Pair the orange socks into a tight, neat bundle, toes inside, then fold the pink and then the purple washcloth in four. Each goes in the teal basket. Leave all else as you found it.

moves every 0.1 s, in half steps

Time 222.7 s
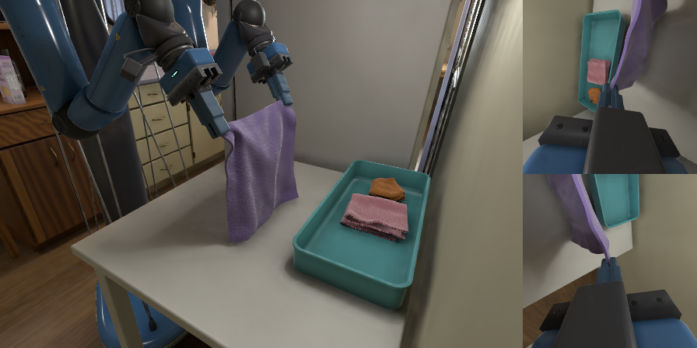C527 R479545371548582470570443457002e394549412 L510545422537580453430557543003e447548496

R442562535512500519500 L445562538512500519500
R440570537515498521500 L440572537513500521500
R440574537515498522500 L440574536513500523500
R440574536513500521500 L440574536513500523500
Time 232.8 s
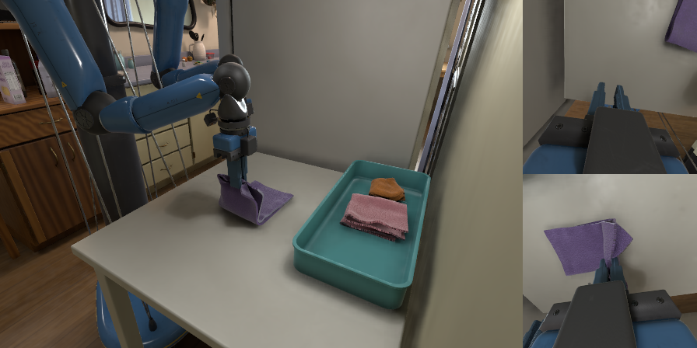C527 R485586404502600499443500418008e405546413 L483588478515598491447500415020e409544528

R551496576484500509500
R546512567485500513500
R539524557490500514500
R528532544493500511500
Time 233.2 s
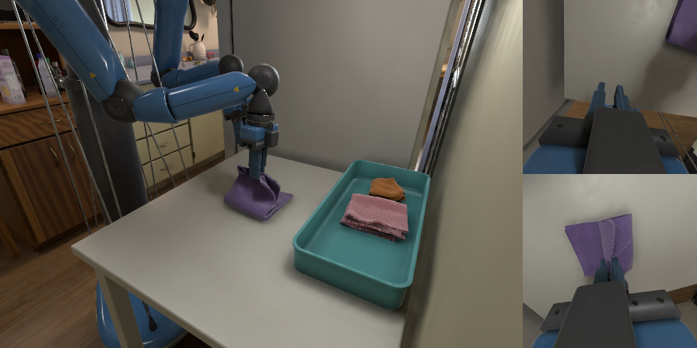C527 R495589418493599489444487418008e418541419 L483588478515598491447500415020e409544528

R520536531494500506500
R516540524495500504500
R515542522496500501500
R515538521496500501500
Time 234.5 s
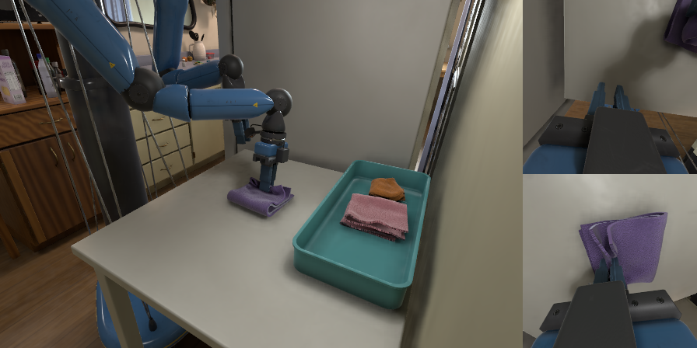C527 R500603426489598483444480419008e428535424 L483588478515598491447500415020e409544528

hold
hold
R500498500
R502498506
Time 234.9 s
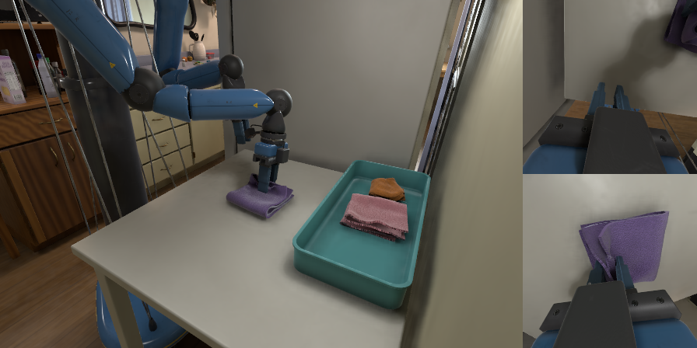C527 R500603426489598483444480419024e428535424 L483588478515598491447500415020e409544528

R507500510
R514500519
R519498528
R520488529
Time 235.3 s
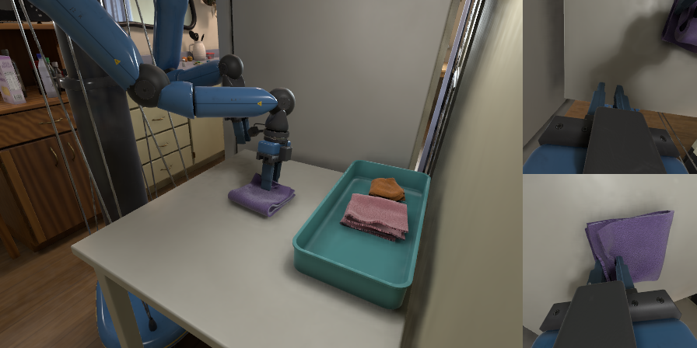C527 R503603430488598483444479420024e432533426 L483588478515598491447500415020e409544528

R516474524
R504458505501498496500
R491448484500498487514
R478458463501500477500
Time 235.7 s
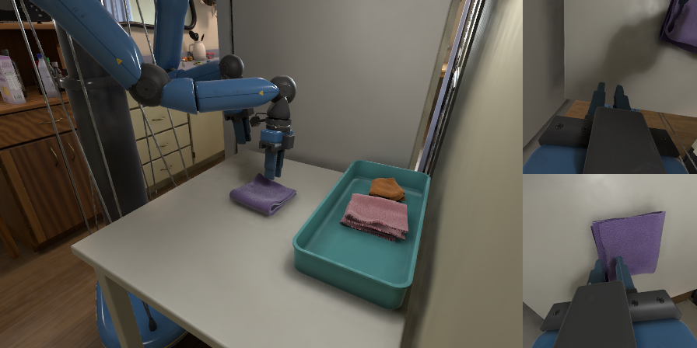C527 R504595432493598483444482419024e430534427 L483588478515598491447500415020e409544528

R467472449502500468526
R462490439504498459500
R460500433502498453500
R460512433503500455500
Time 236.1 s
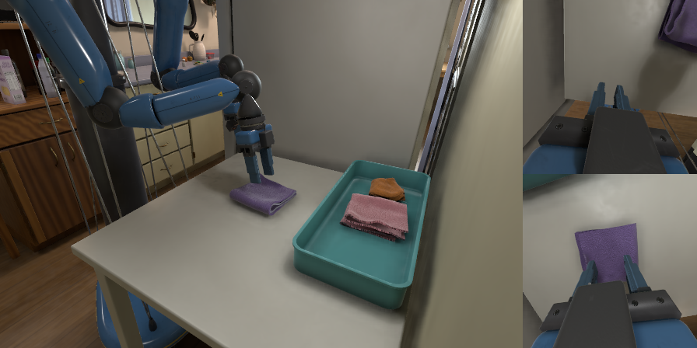C527 R497592419522596486442501418050e405546420 L483588478515598491447500415020e409544528

R462520439503500461500
R472522456500500473500
R483518474500500485500
R494510487
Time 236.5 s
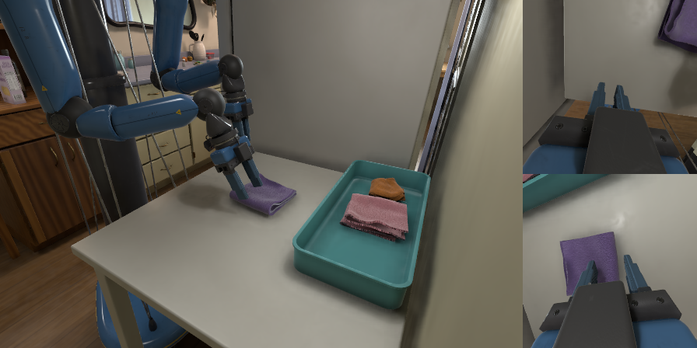C527 R490596409542590487444514418050e387550417 L483588478515598491447500415020e409544528

hold
hold
hold
R499506503500502500500
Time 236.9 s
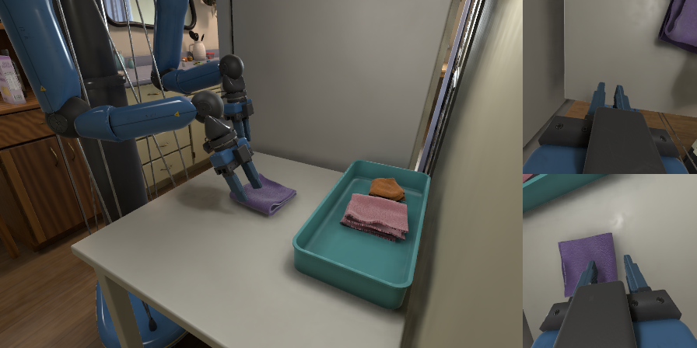C527 R491596409542590487444514418050e386550417 L483588478515598491447500415020e409544528

R499514504500504500500
R501526510500508500500
R502536514500512500500
R502534512500510500500
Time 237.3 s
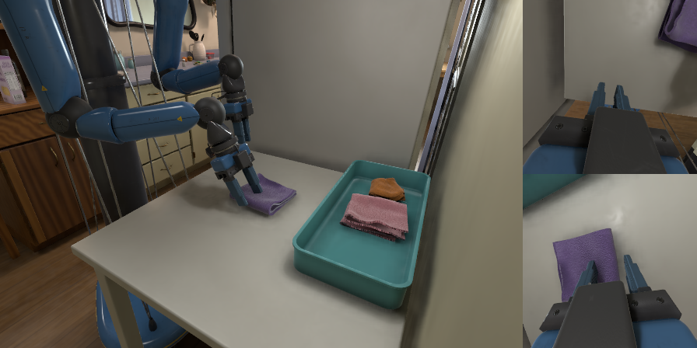C527 R491602411541590484439514422050e387550417 L483588478515598491447500415020e409544528

R500526506500506500500
R499514504
R499508503500500500492
R501508502
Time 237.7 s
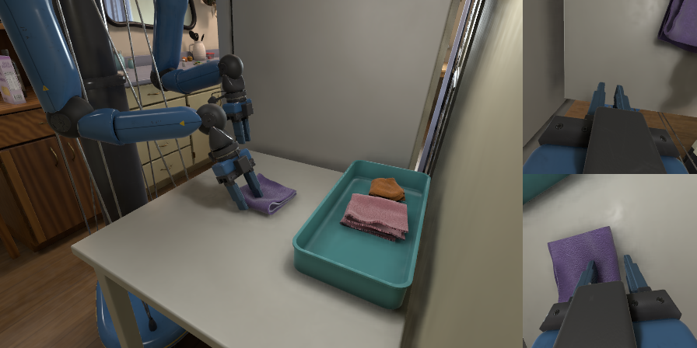C527 R491605412541589483437515424050e387549418 L483588478515598491447500415020e409543528

R504508505499500503477
R507508510
R508508512499500503466
R505510509
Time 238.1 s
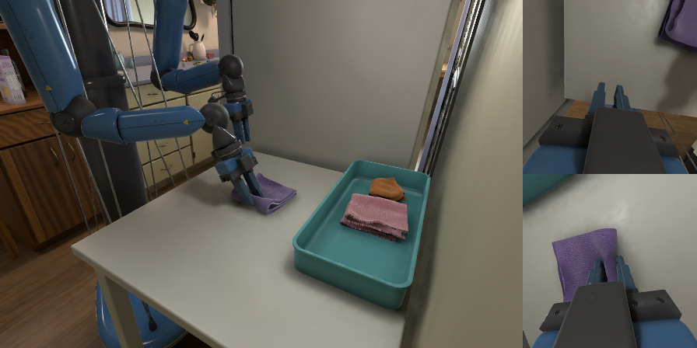C527 R493604414542589483437515424020e389549418 L483588478515598491447500415020e409543528

R504512507499500503490
R502514506
R501514504501500502493
R501514502501498504493
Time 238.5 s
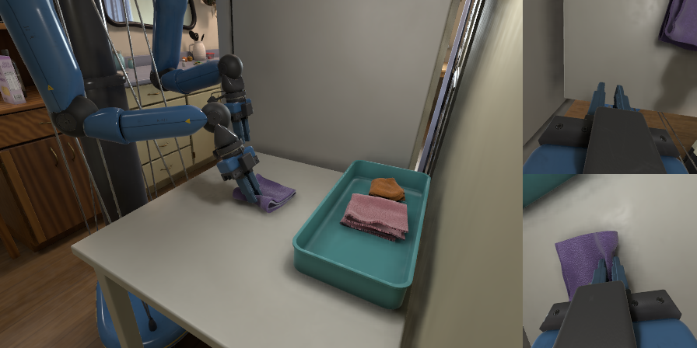C527 R494604415542589483437515424012e390549418 L482588478515598491447501415020e409543528

R501512502499498504494
R504504505497500505494
R507490508495500506494
R514466517492500509500
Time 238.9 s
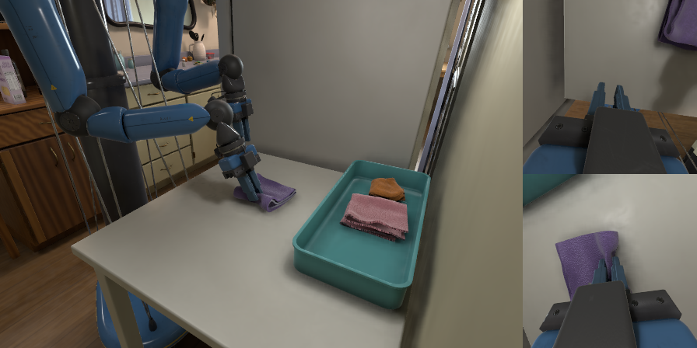C527 R494603416540590481437512423011e391549419 L483588478515598491447500415020e409544528

R522444523488500510500
R528424523487498511500
R533416519488498508500
R542410512492496502500
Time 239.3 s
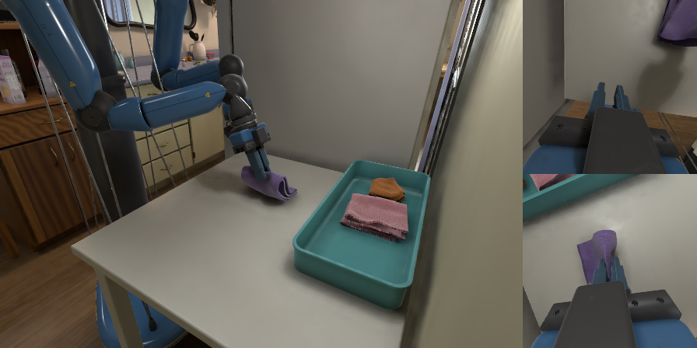C527 R500588421534590474437501422011e402547422 L483588478515598491447500415020e409544528

R547408504495494497500
R553416494496494495500
R559430481496494495500
R569452466497494497500
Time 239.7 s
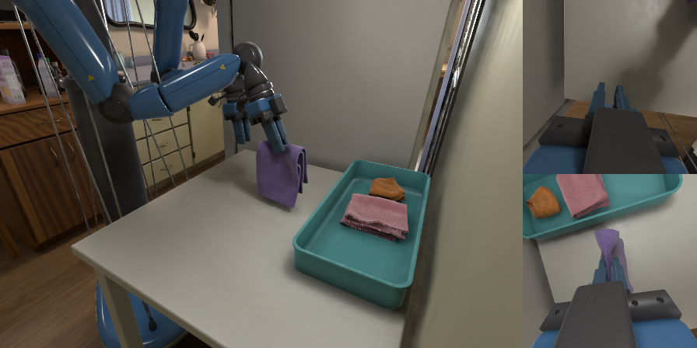C527 R512570420538588472441500419011e415543423 L483588478515598491447500415020e409544528

R577470453497494497500
R583480445496494495500
R586482440498494494500
R588482439498494494500
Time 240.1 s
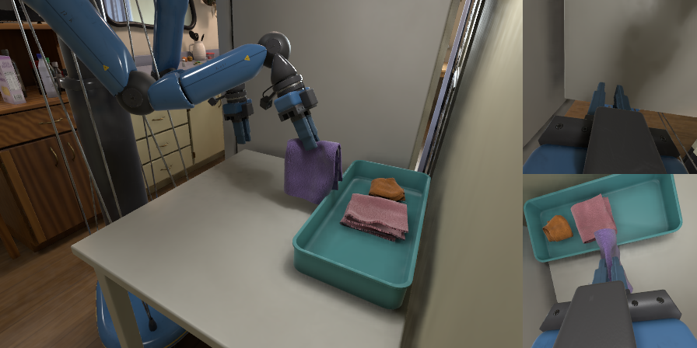C527 R530565408541587472444500417011e429535420 L483588478515598491447500415020e409544528

R586484440498494494500
R583490443498494494500
R579500446502496493500
R573518446508498491500
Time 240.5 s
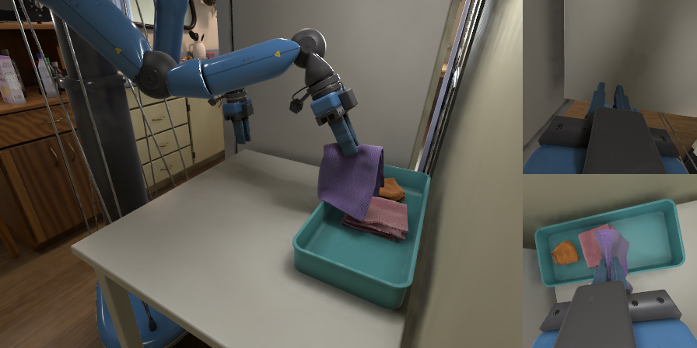C527 R548563395545585474447501415010e443524414 L483588478515598491447500415020e409544528

R563536447512498490500
R536550449513498489500
R509558449513500489500
R487560452512500492500
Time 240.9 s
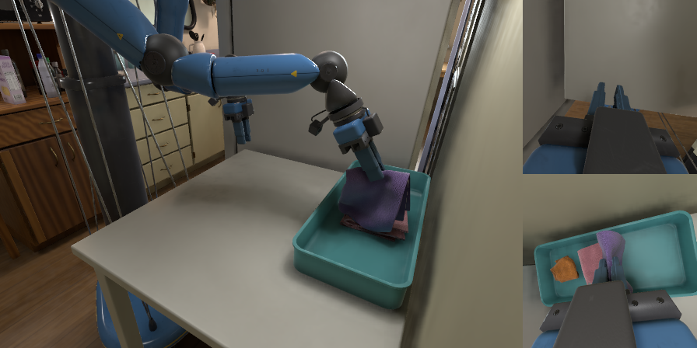C527 R557573383551584481448512415010e448518407 L483588478515598491447500415020e409544528

R472558452508500493500
R468558451
R468554451
R470552451
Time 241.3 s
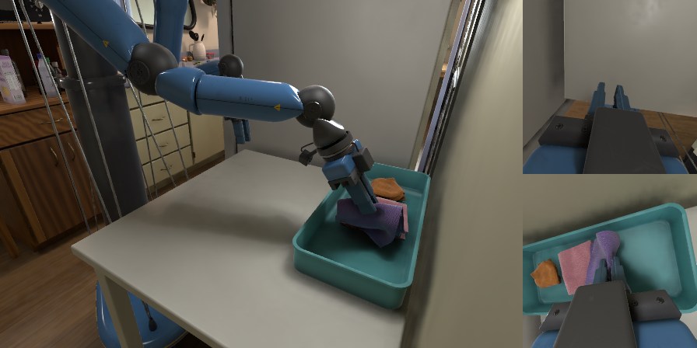C527 R551585372553583484449517416010e443522401 L483588478515598491447500415020e409544528

R471550453
R471544455
R472540458
R475536462
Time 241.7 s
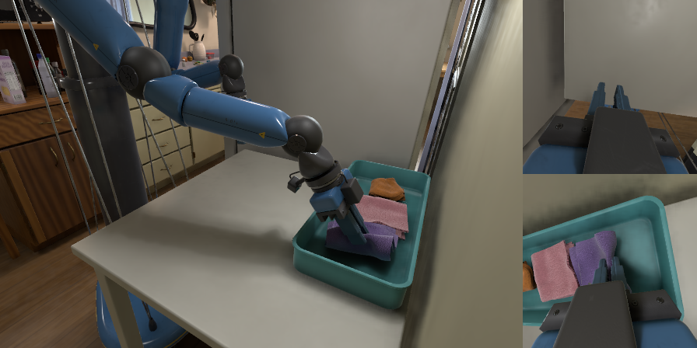C527 R545596362553583484449517416010e441523396 L483588478515598491447500415020e409544528

R478532463
R483524474
R490514482
R496506493
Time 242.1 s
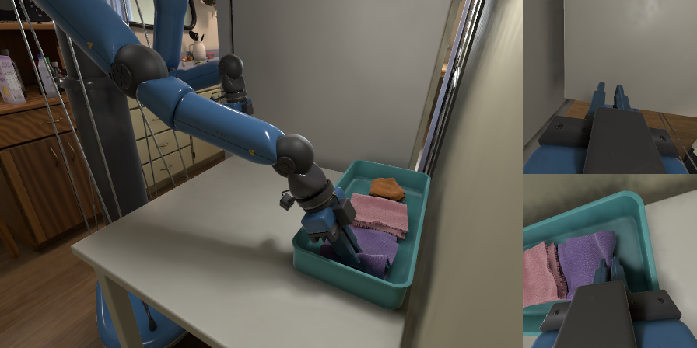C527 R541601356553583484449517416010e441521393 L483588478515598491447500415020e409544528

hold
hold
hold
R497504499501500502519
hold
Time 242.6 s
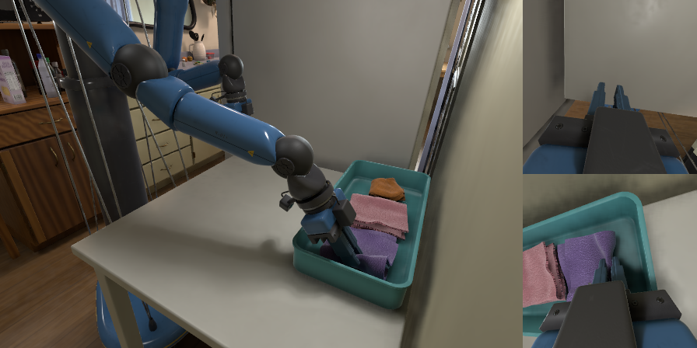C527 R541601356553583485449517416010e441521393 L483588478515598491447500415020e409544528

hold
hold
hold
hold
R500498500
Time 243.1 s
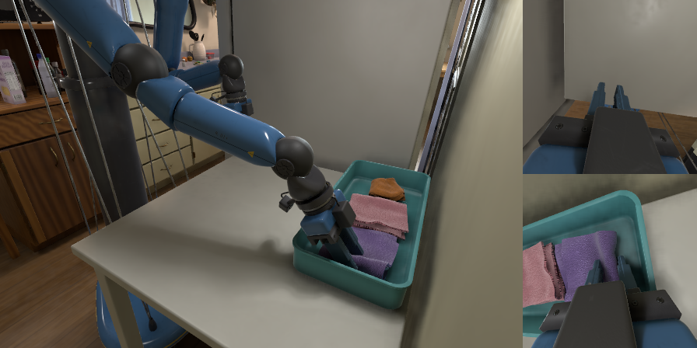C527 R541601356553584485449517416029e441521392 L483588478515598491447500415020e409544528

R496496495
R489488493498498501500
R482476495495498504500
R472460505490500507500
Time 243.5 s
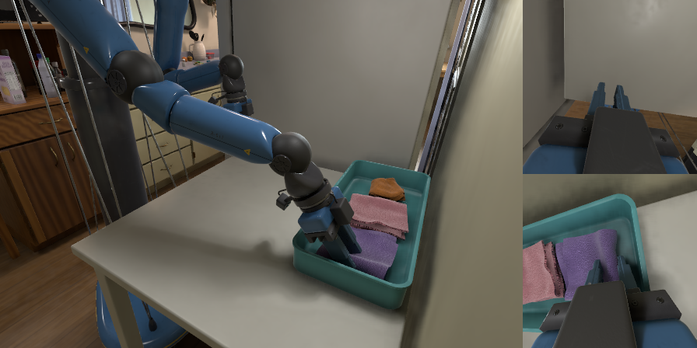C527 R538599355552584484449515415029e437525394 L483588478515598491447500415020e409544528

R465442515484500509500
R457434524484502509506 L498500501500500500508
R451434530486502509500
R442438535491500505517 L500500500500500500523
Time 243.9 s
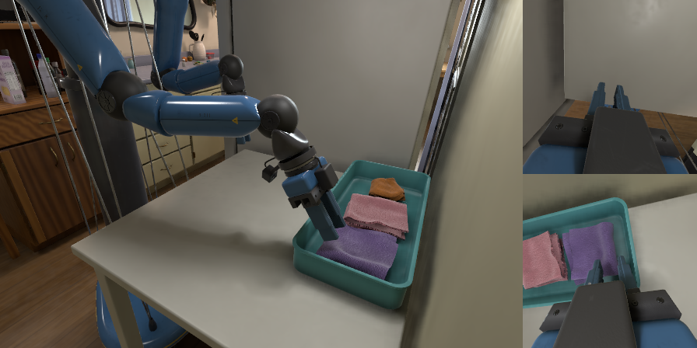C527 R529585360546585474448502415034e426535401 L483588478515598491447500415020e409544528

R433444542
R430450543499500503510 L500498500500500500536
R433454542
R448462533500500500503 L500500500500500500513
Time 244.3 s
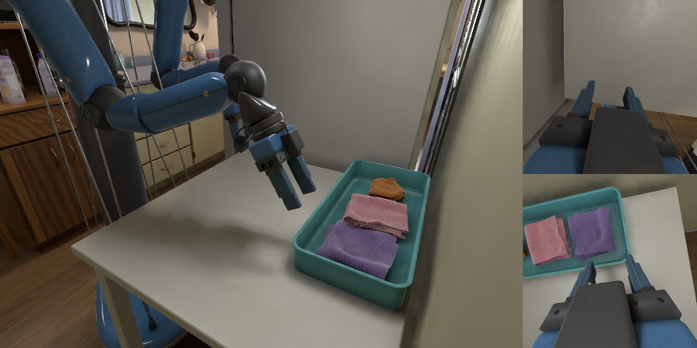C527 R514573369545585472448500414056e413543407 L483588478515598491447500415056e409544528

R465476523
R481488514
R493496504
hold
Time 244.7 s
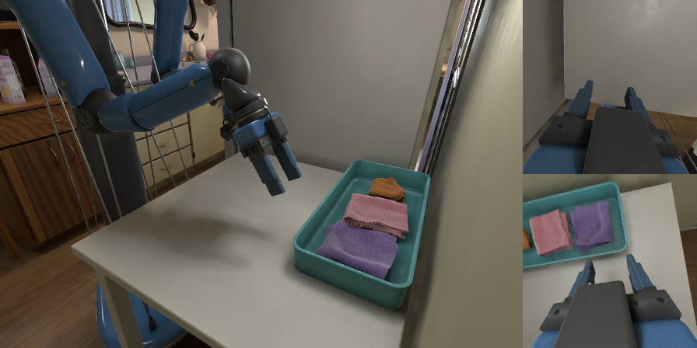C527 R509570372546585472448500414059e409544409 L483588478515599491447500415060e409544528

R500500500
hold
hold
hold
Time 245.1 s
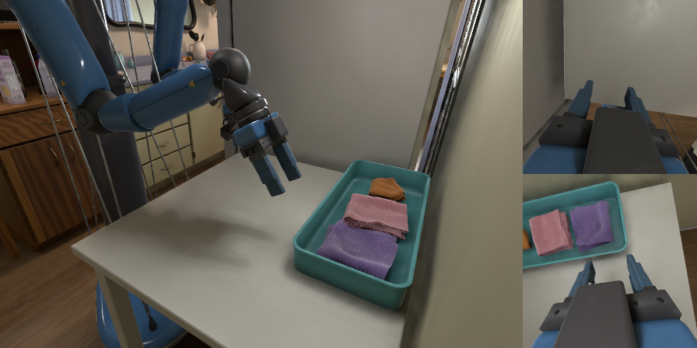C527 R509570372545585472448500414059e409544409 L483588478515599491447500415060e409544528

hold
hold
hold
hold
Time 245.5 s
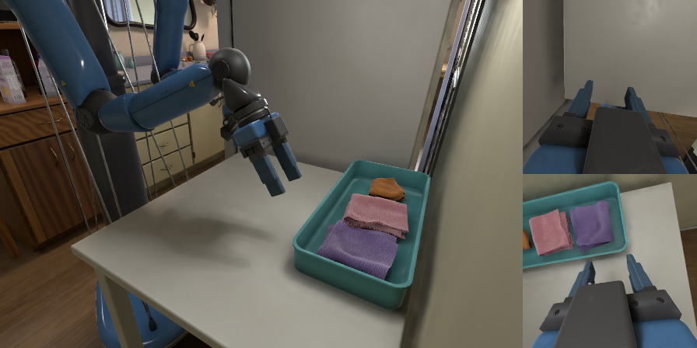C527 R509570372545585473448500414059e409544409 L483588478515599491447500415060e409544528

done
